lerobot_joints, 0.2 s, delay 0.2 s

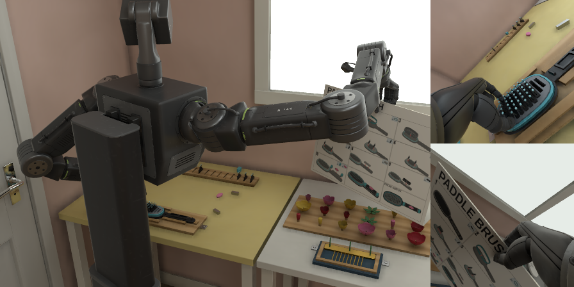R joints 120 70 -106 92 86 -68 23, 558 -402 1283, 0 0 -100, 100 0 0, 0, tips 12 30 105, 16 42 105, 4 41 103, -11 38 102, -23 41 92. L joints -57 27 6 124 -9 -38 49, 209 332 843, 0 1 -100, -95 -31 0, 21, tips 14 -16 105, 13 -63 106, 5 -38 52, -8 -36 47, -18 -35 43. Torso joints 871. Base. Camera -708 -958 1758, 66 64 -40, 68 -73 -4
{"right_j1.pos": 120.4, "right_j2.pos": 70.5, "right_j3.pos": -105.5, "right_j4.pos": 92.1, "right_j5.pos": 86.5, "right_j6.pos": -68.1, "right_j7.pos": 22.6, "right_grip.pos": 0, "right_thumb_x.pos": 12.1, "right_thumb_y.pos": 30.2, "right_thumb_z.pos": 104.6, "right_index_x.pos": 16.1, "right_index_y.pos": 41.9, "right_index_z.pos": 105.3, "right_middle_x.pos": 3.7, "right_middle_y.pos": 41.2, "right_middle_z.pos": 102.5, "right_ring_x.pos": -10.9, "right_ring_y.pos": 37.8, "right_ring_z.pos": 101.9, "right_little_x.pos": -23.4, "right_little_y.pos": 41.3, "right_little_z.pos": 91.6, "left_j1.pos": -57.0, "left_j2.pos": 27.2, "left_j3.pos": 5.9, "left_j4.pos": 124.4, "left_j5.pos": -9.1, "left_j6.pos": -37.6, "left_j7.pos": 49.0, "left_grip.pos": 26, "left_thumb_x.pos": 13.6, "left_thumb_y.pos": -16.5, "left_thumb_z.pos": 104.5, "left_index_x.pos": 13.4, "left_index_y.pos": -62.7, "left_index_z.pos": 105.6, "left_middle_x.pos": 5.3, "left_middle_y.pos": -38.1, "left_middle_z.pos": 52.5, "left_ring_x.pos": -8.4, "left_ring_y.pos": -35.9, "left_ring_z.pos": 46.6, "left_little_x.pos": -18.3, "left_little_y.pos": -34.8, "left_little_z.pos": 42.6, "t1.pos": 871.5, "forward.pos": 0.0, "left.pos": 0.0, "turn_left.pos": 0.0}

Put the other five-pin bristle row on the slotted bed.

{"right_j1.pos": 120.5, "right_j2.pos": 70.5, "right_j3.pos": -105.5, "right_j4.pos": 92.2, "right_j5.pos": 86.4, "right_j6.pos": -68.2, "right_j7.pos": 22.7, "right_grip.pos": 0, "right_thumb_x.pos": 12.0, "right_thumb_y.pos": 45.3, "right_thumb_z.pos": 98.5, "right_index_x.pos": 16.3, "right_index_y.pos": 32.2, "right_index_z.pos": 101.7, "right_middle_x.pos": 3.8, "right_middle_y.pos": 39.8, "right_middle_z.pos": 101.8, "right_ring_x.pos": -10.3, "right_ring_y.pos": 35.4, "right_ring_z.pos": 100.9, "right_little_x.pos": -23.3, "right_little_y.pos": 41.2, "right_little_z.pos": 91.5, "left_j1.pos": -57.0, "left_j2.pos": 27.2, "left_j3.pos": 5.9, "left_j4.pos": 124.3, "left_j5.pos": -9.1, "left_j6.pos": -37.5, "left_j7.pos": 49.0, "left_grip.pos": 26, "left_thumb_x.pos": 13.7, "left_thumb_y.pos": -15.5, "left_thumb_z.pos": 104.5, "left_index_x.pos": 13.3, "left_index_y.pos": -62.8, "left_index_z.pos": 105.6, "left_middle_x.pos": 5.2, "left_middle_y.pos": -37.6, "left_middle_z.pos": 52.9, "left_ring_x.pos": -8.5, "left_ring_y.pos": -36.1, "left_ring_z.pos": 46.3, "left_little_x.pos": -17.9, "left_little_y.pos": -34.8, "left_little_z.pos": 42.6, "t1.pos": 871.6, "forward.pos": 0.1, "left.pos": 0.2, "turn_left.pos": 0.0}
